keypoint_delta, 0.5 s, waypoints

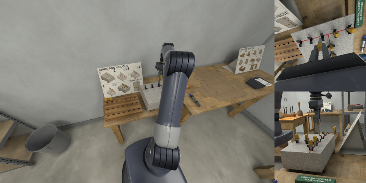R 201 483 630, -1 100 0, 96 1 28, 15. Base. Camera 699, 0 74 68, 100 0 0

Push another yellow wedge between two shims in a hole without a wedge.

R510502503516500504487499496 B500500500
